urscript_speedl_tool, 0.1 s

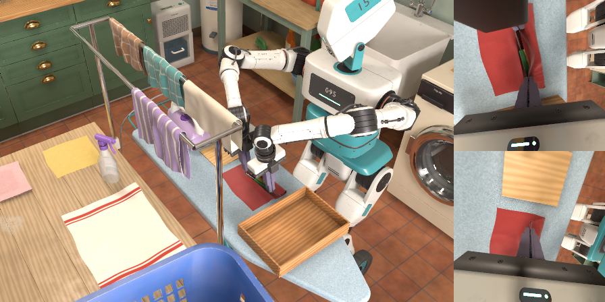R 66 1191 1286, 15 98 10, 78 -18 60, 2. L 148 1191 1176, 15 98 10, 81 -18 56, 2. Base. Camera 2102, 0 66 76, 100 1 0

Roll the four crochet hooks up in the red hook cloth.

speedl(in_tool([0.000, 0.000, 0.000, 0.00, 0.00, 0.00]), a=5) # right
rq_move(249) # right
speedl(in_tool([0.000, 0.000, 0.000, 0.00, 0.00, 0.00]), a=5) # left
rq_move(249) # left
set_base([0.000, 0.000, 0.00])
